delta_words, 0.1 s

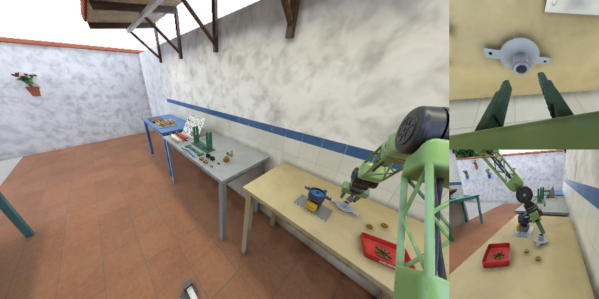R 753 668 695, 24 90 36, -84 1 55, 52. Base. Camera 740, 0 43 90, 100 0 0

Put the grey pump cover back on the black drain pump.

R down 5 tipaway 0
